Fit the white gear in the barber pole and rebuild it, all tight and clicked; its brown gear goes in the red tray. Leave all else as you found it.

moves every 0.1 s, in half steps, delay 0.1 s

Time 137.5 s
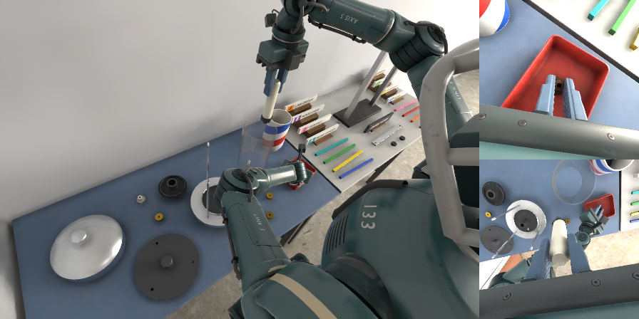C550 R534590379500600500582500557025e608551379 L583686389534574559587500450013e514610314

L500504498498500500500
hold
hold
L500500500500500500500
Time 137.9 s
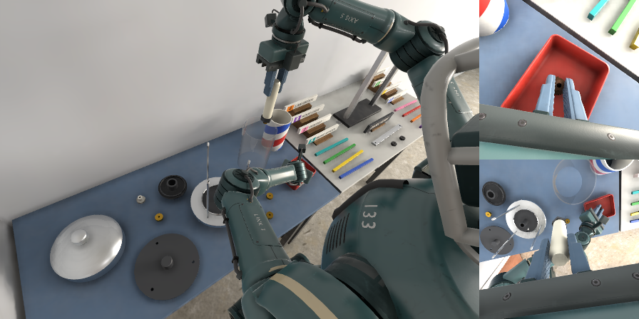C550 R534590379500600500582500557025e608551379 L583686389534574558587500450013e514610314

hold
hold
hold
L500500500500500500514
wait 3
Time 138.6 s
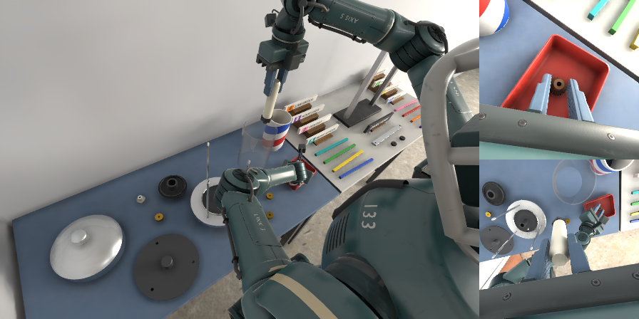C550 R534590379500600500582500557025e608551379 L583686389534574558587500450027e514610314

L500498500
L500478500
L501452498
L500424498498498500500
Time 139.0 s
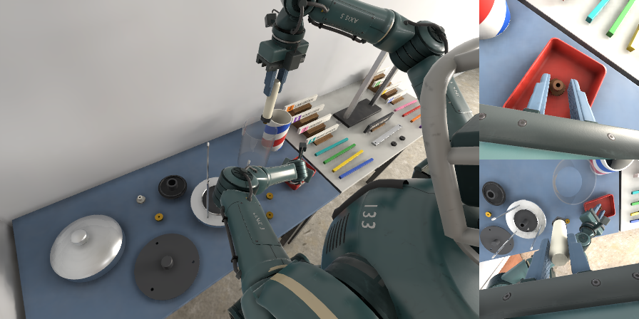C550 R534590379500600500582500557025e608551379 L583681389533574558587500450027e512607315

L500402500498494500500
L500392502500490500500
L498392500500486500500
L496392499498486500500
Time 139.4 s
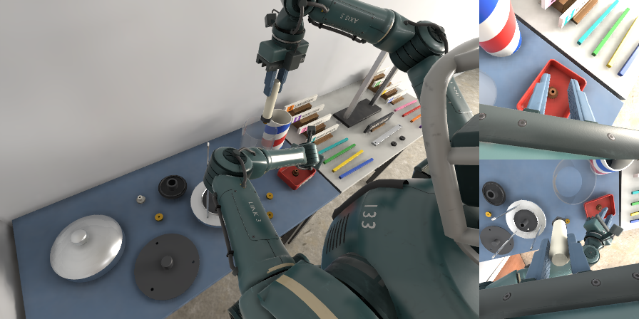C550 R534590379500600500582500557025e608551379 L583659389529575560590500457027e507593317

L491394496498486500500
L479396490498484500500
L467400483498482500500
L453410474498482500500
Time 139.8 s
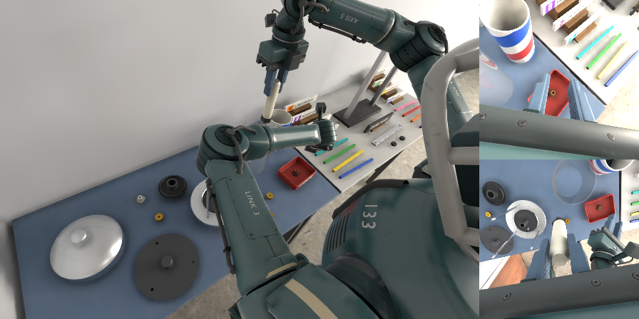C550 R534590379500600500582500557025e608551379 L578635387521576562595500468027e503578316

L436424466498482500500
L422442459498482500500
L413462453498482500500
L406480450498482500500
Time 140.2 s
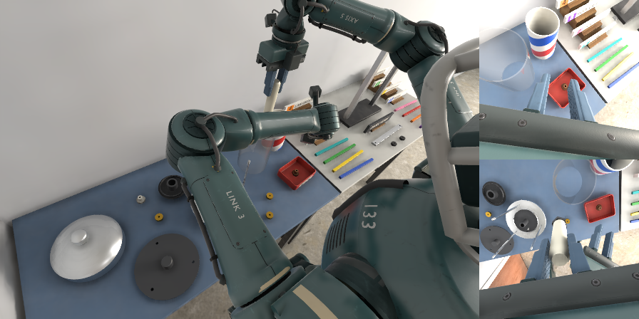C550 R534590379500600500582500557025e608551379 L562622378512576563598500482027e490568308

L403494447498484500500
L401504447498486500500
L400510450498486500500
L399512454498486500500
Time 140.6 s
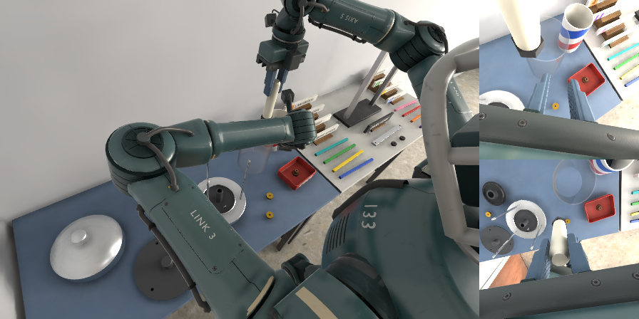C550 R534590379500600500582500557025e608551379 L540621367505577563600500493027e474567294

L399510456498486500500
L398510460496486501500
L395510463496486501500
L394510467498486500500
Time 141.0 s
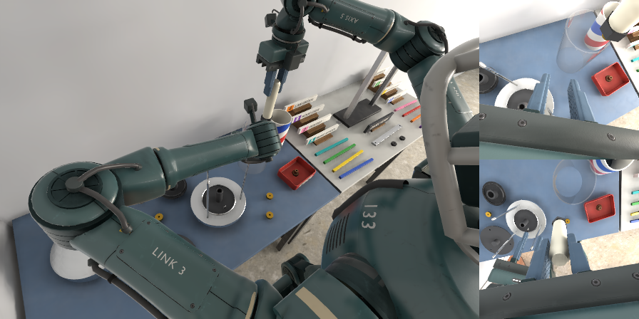C550 R534590379500600500582500557025e608551379 L518623358498578562600500504027e462569276

L393510472498486500500
L394508476498486500500
L393508480498484500500
L392508484498484500500
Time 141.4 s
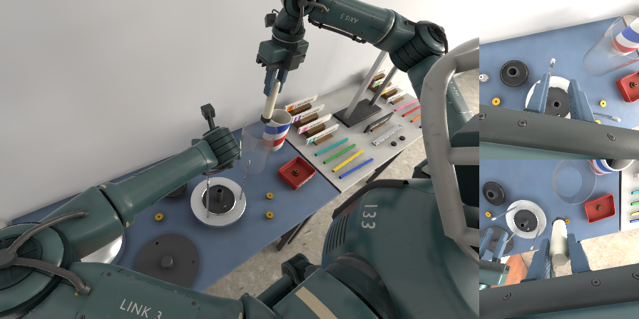C550 R534590379500600500582500557025e608551379 L497625353492579561599500513027e457571262

L390508487498486500500
L389510489498486500500e495504452
L391516493498486499500e498500466
L396524494498484500500
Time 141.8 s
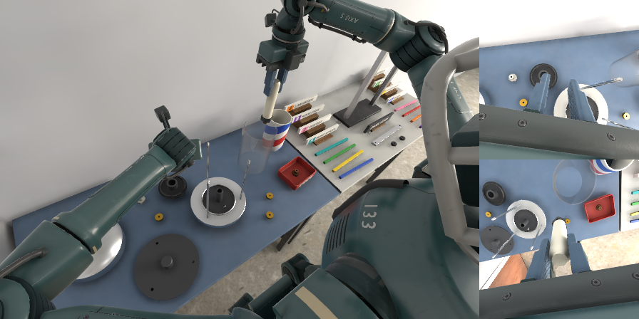C550 R534590379500600500582500557025e608551379 L470628350485580558597500525027e455573247

L398538493498484500500
L406554493498482500500
L417568495498482500500
L434582497498482500500
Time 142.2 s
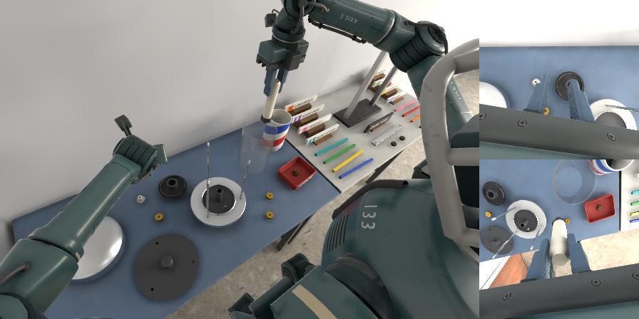C550 R534590379500600500582500557025e608551379 L449639349478581555593500538027e455578246

L448594498500482500500
L464600496500482498500
L479604497498484499500
L489606498498486500500
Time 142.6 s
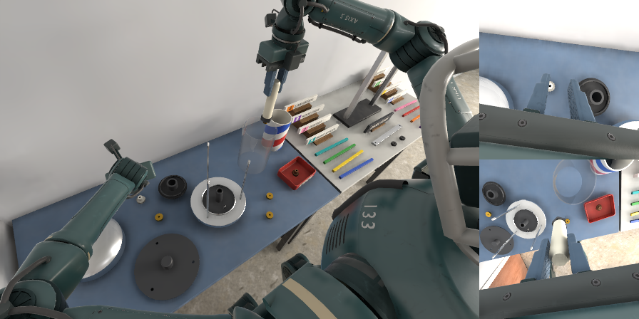C550 R534590379500600500582500557025e608551379 L440661348472582550587500549027e455586252

L498604499500486500500
L500584500500488500500e510538533
L500562500500492500500
L500534500500496500500
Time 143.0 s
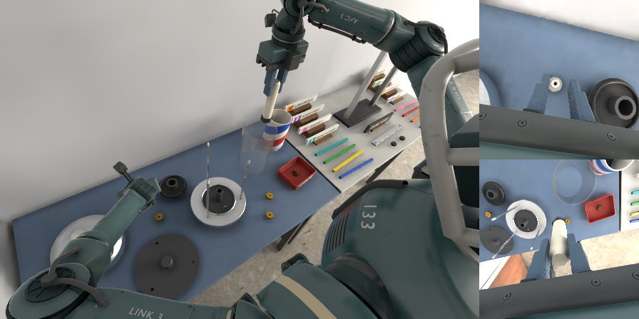C550 R534590379500600500582500557025e608551379 L440679348468582547583500556027e457594257

hold
hold
L495516503
L490532509
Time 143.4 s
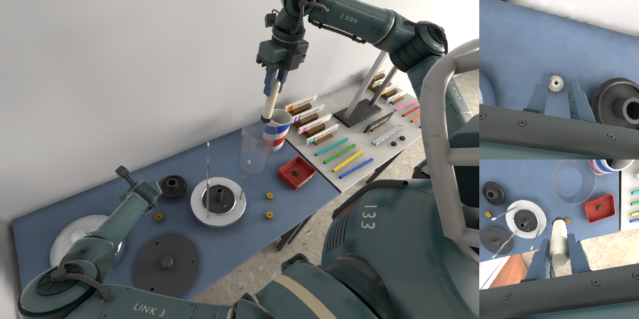C550 R534590379500600500582500557025e608551379 L439683349467582547582500557027e458597259

L495534505
L499522502
L500512500
hold
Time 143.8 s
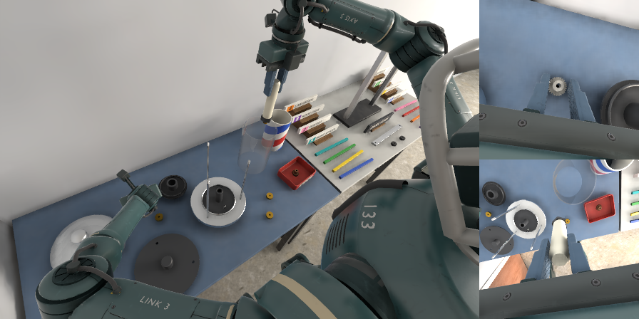C550 R534590379500600500582500557025e608551379 L438688349467582547582500557027e459600262

hold
L500498500500500500481
hold
hold
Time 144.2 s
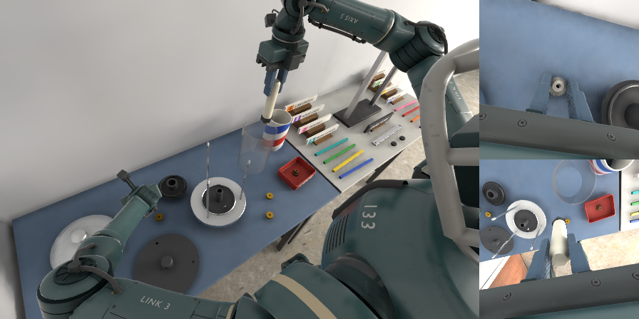C550 R534590379500600500582500557025e608551379 L438688349467582547582500557015e459600262

hold
hold
hold
L501484498
L504470491
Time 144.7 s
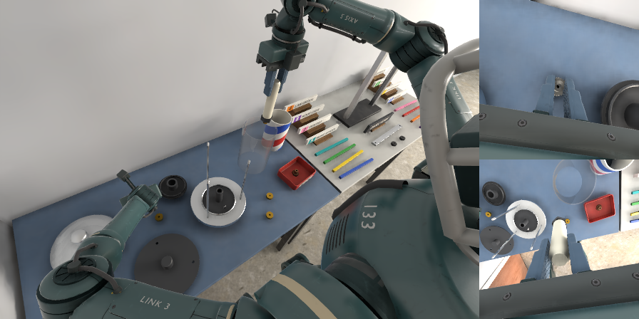C550 R534590379500600500582500557025e608551379 L439687349467582547582500557013e458599261

L515478466
L530496437
L540510419
L549514412
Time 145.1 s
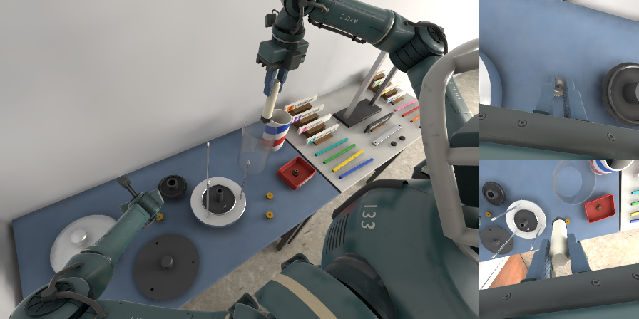C550 R534590379500600500582500557025e608551379 L444685337467582547582500557013e456598249

L560500416
L569478428
L574456446
L578440463500500500500
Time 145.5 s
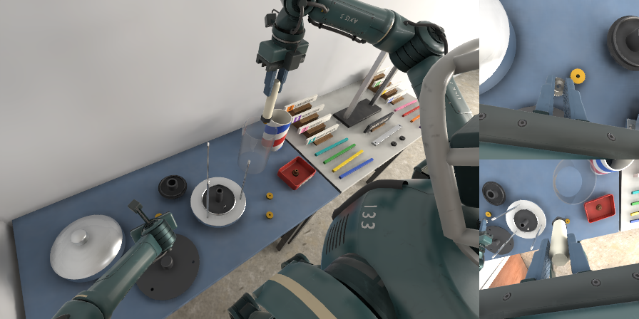C550 R534590379500600500582500557025e608551379 L457682322467582547582500557013e456597237

L579432479
L584432489e499488502
L590442499e497498530
L598456508e494508555
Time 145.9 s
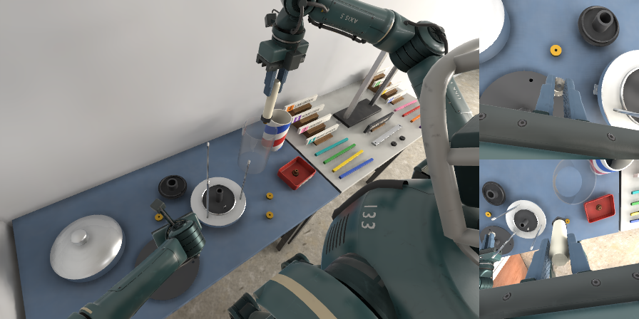C550 R534590379500600500582500557025e608551379 L478666318467582547582500557013e456594234

L602470515
L605480520
L607492526
L605500529
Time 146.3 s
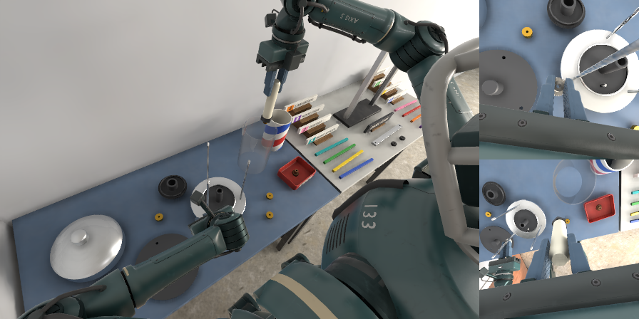C550 R534590379500600500582500557025e608551379 L501661321467582547582500557013e458601254

L592506532
L572512536
L531516546
L490516552
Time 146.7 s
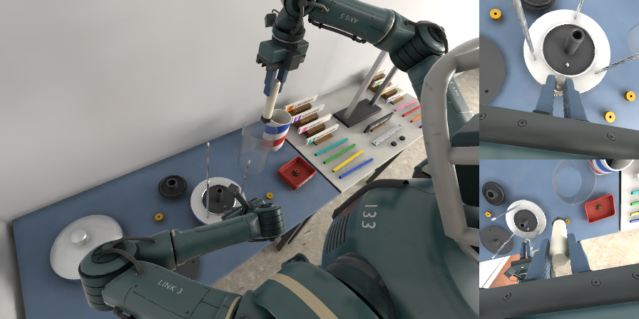C550 R534590379500600500582500557025e608551379 L516663330467582547582501557013e466609273

L471516550
L471514542
L483506523502500500500
L494500508
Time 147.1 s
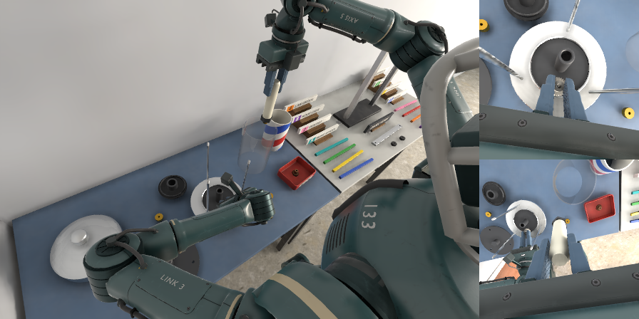C550 R534590379500600500582500557025e608551379 L510666338467582547582500557013e465608274

L498500500
hold
L500502500
L504508499
L504516501
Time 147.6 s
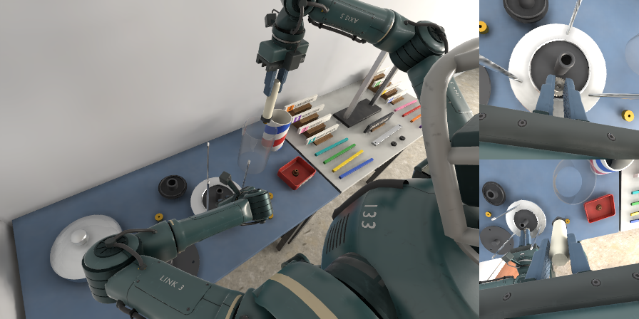C550 R534590379500600500582500557025e608551379 L510666339467582547582500557013e465608274

L502518501
L502518500
L500516500
L500514500
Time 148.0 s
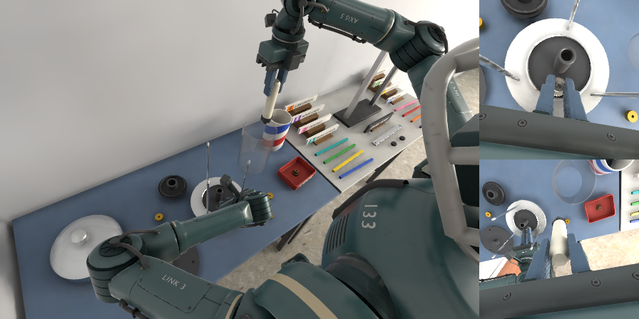C550 R534590379500600500582500557025e608551379 L511670339467582547582500557013e466610274

L500514500
L500514500
hold
L500504498
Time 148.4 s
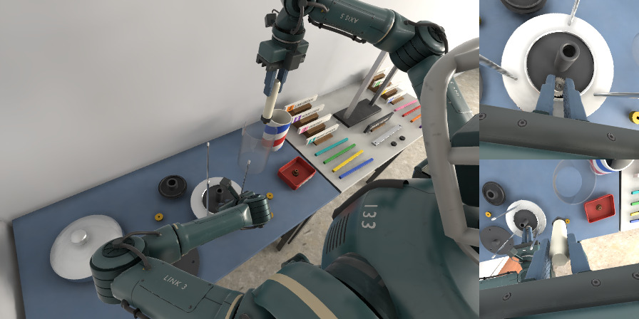C550 R534590379500600500582500557025e608551379 L511673339467582547582500557013e467611274

hold
hold
L500500500
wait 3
L500500500500500500514
hold
hold
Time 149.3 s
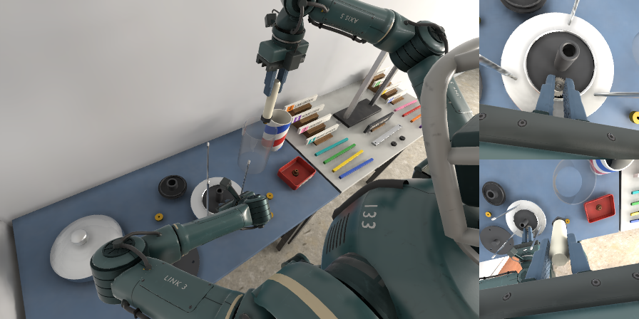C550 R534590379500600500582500557025e608551379 L511673339467582547582500557021e467611274

hold
L500496500
L500484500
L501472498
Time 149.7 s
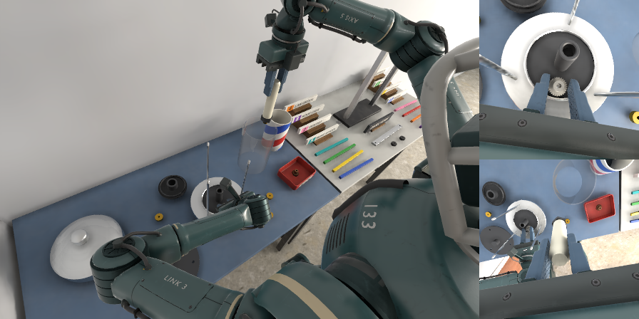C550 R534590379500600500582500557025e608551379 L511672339467582547582500557027e466610274

L506468490
L515468478
L533472455
L541476445
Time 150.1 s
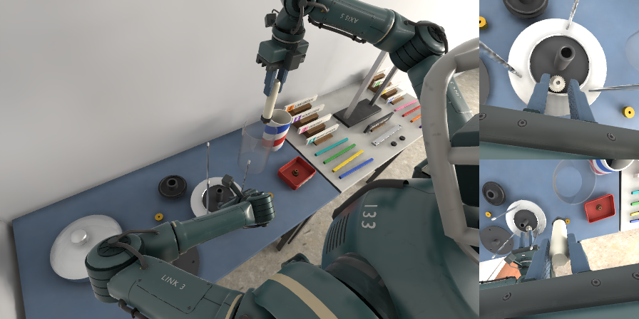C550 R534590379500600500582500557025e608551379 L513665335467582547582500557027e466609274

L531476458
L517464477498498499524e499472523
L504438493495496497500e491436533
L497414505493496496500e489430525
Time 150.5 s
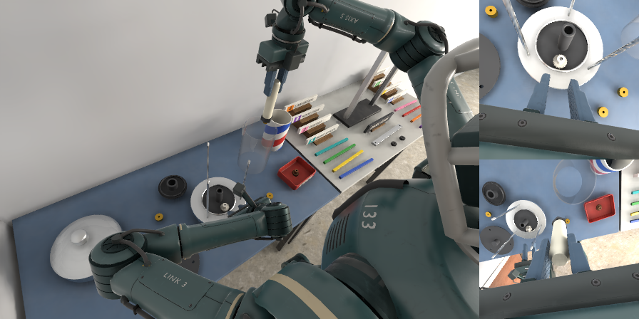C550 R534590379500600500582500557025e608551379 L519658327467583546582500558034e466603278

L493402514492494494500
L487402524492494492500
L480404536490494494500e492430508
L472412546490494494500e493420504
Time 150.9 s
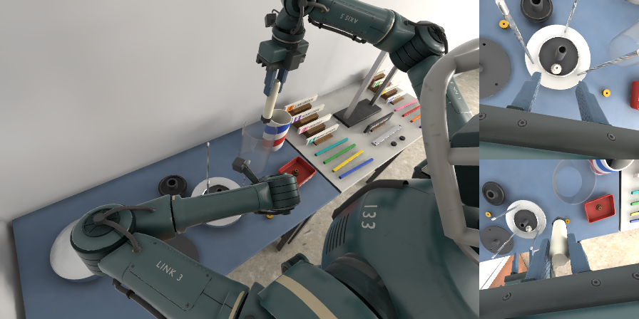C550 R534590379500600500582500557025e608551379 L517639330469586541579499561051e464593280

L466422557492494494500e497434503
L459430563492494494500
L454438566492496494500
L446442566492496494500
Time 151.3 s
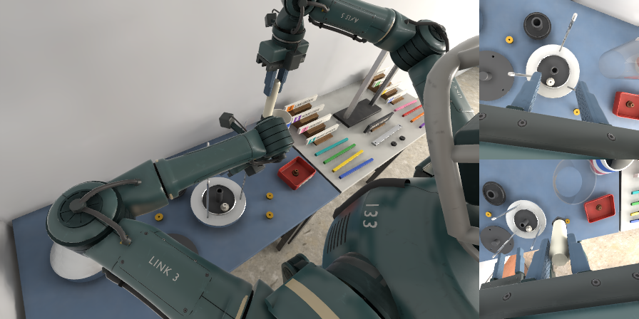C550 R534590379500600500582500557025e608550379 L508620344472590533576500565051e464577282

L438442560494494493500
L431440549494494493500
L425442538492494494500
L418442527493494496500
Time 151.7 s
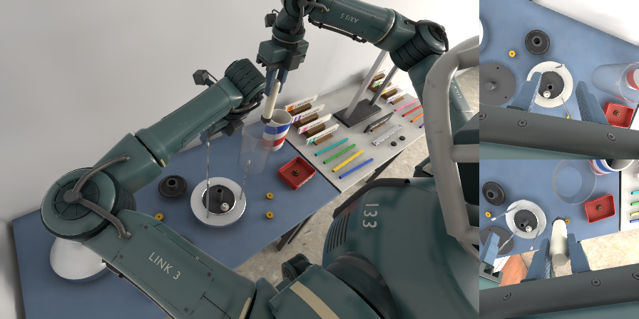C550 R534590379500600500582500557025e608550379 L494606357476593526573500568051e465571283

L414444518495494495500
L412458510494494493500
L413488506492494492500
L421526504489492490500
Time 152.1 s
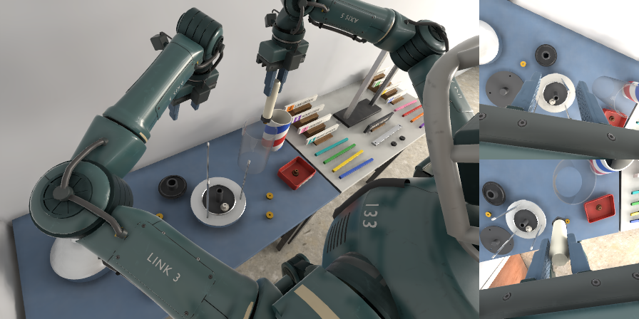C550 R534590379500600500582500557025e608550379 L478597360479595521571500571051e465567282

L441566502489492490500
L463592500492492492500
L480604501494492491500
L490608500494494493500
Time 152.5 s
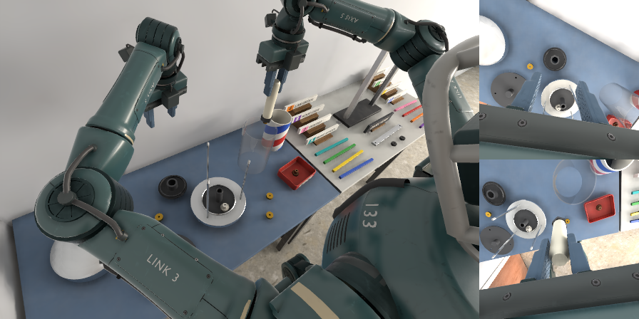C550 R534590379500600500582500557025e608550379 L464612361486598512566500575051e464576282

L498608499494494493500
L501608498494494493500
L502608500494494493500
L502606500494496493500
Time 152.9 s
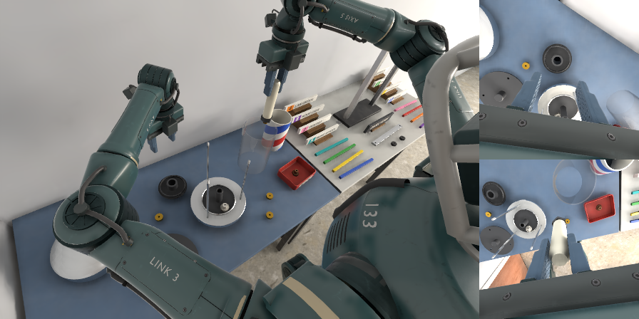C550 R534590379500600500582500557025e608550379 L463636361492599507562500578051e465587282

L501606498494496493500
L501606498494494493500
L502606500497494495500
L502594500497496495500
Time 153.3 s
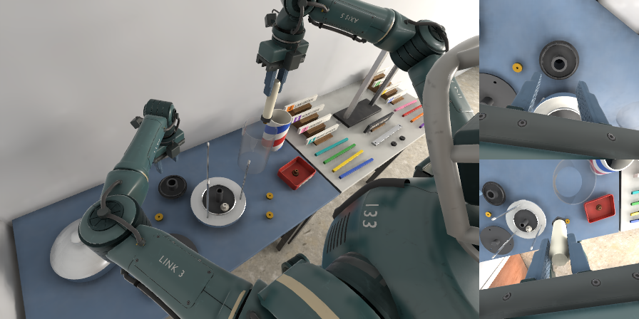C550 R534590379500600500582500557025e608550379 L464657360496600502560500580051e467594284

L501574498497496495500
L502548500
L500522500
L500504500500500500500
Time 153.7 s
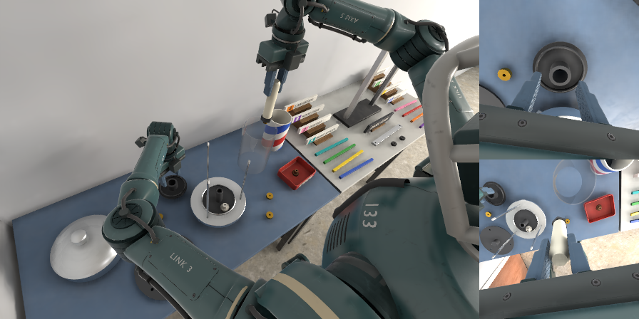C550 R534590379500600500582500557025e608550379 L464674360500600500557500582051e471602287

hold
hold
hold
L502516501
L502532501
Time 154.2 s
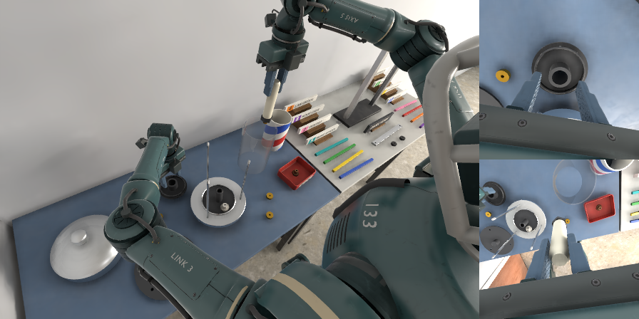C550 R534590379500600500582500557025e608550379 L464674360500600500557500582051e471603287

L502536501
L500530500
L500524500
L500516500
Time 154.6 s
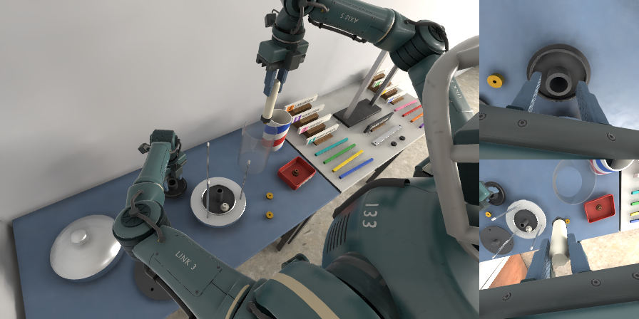C550 R534590379500600500582500557025e608550379 L464681361500600500557500582051e474606289

L500508500
hold
hold
L500500500500500500477
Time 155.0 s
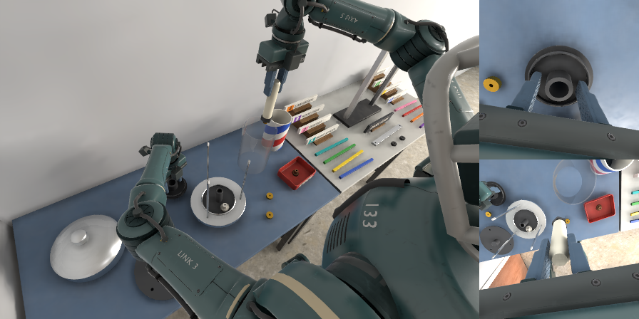C550 R534590379500600500582500557025e608550379 L464683361500600500557500582051e474606289

hold
hold
hold
hold
